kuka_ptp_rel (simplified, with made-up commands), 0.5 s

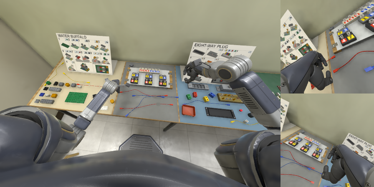R joints 70 68 -80 116 59 -71 46, 472 -210 294, 0 26 -97, 100 0 0, 13, tips 17 27 107, 18 66 108, 6 43 74, -10 40 66, -21 39 60. L joints 64 25 -86 90 1 -62 42, 506 220 53, 0 0 -100, -97 -23 0, 8, tips 18 -30 106, 18 -63 107, 6 -43 74, -10 -40 66, -21 -39 60. Torso joints 650. Base. Camera 99 6 732, 49 5 -87, 9 -100 0

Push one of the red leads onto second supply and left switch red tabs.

L: PTP_REL {A1 -1.70, A2 -0.91, A3 0.36, A4 -2.55, A5 -1.59, A6 1.91, A7 1.37}
L: GRIP(7.8)
